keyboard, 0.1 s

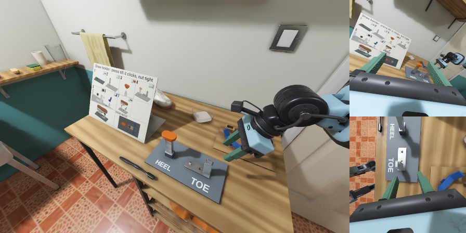R 172 336 238, -41 91 11, 24 0 97, 50. L -360 174 157, 58 7 81, 79 -26 -55, 110. Base. Camera 467, 0 64 77, 100 0 0

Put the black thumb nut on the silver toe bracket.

R> d20 f2 w9 q6 l2
